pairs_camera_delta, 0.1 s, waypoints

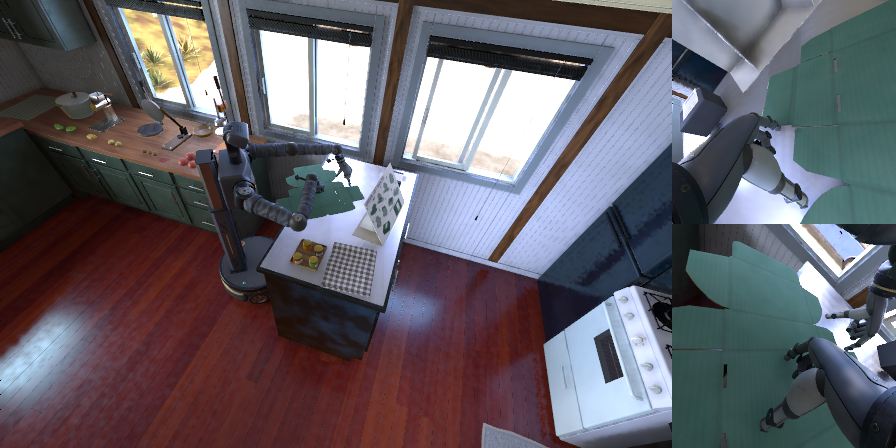R -136 -183 1948, -7 75 66, 30 -62 73, 66, tips 15 -12 123, 16 94 126, 6 44 74, -10 40 66, -21 39 60. L 50 -301 2074, -13 61 78, -76 -57 31, 73, tips 15 12 123, 16 -107 122, 6 -44 74, -10 -40 66, -21 -39 60. Base. Camera 1327, 4 -68 -73

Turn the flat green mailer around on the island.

R: position x=+0 y=+5 z=+5 rotation rx=-0.9 ry=+0.0 rz=+0.1 grip=+2 thumb thumb_x=+0 thumb_y=+0 thumb_z=+0 index index_x=+1 index_y=+4 index_z=-1 middle middle_x=+0 middle_y=+0 middle_z=+0 ring ring_x=+0 ring_y=+0 ring_z=+0 little little_x=-1 little_y=+0 little_z=+1 | L: position x=+1 y=+1 z=+1 rotation rx=+0.0 ry=+0.0 rz=+0.2 grip=-2 thumb thumb_x=+0 thumb_y=+0 thumb_z=+0 index index_x=+1 index_y=+4 index_z=+2 middle middle_x=+0 middle_y=+0 middle_z=+0 ring ring_x=+0 ring_y=+0 ring_z=+0 little little_x=+0 little_y=+0 little_z=+0 | base forward=+0 left=+0 turn_left=+0.1
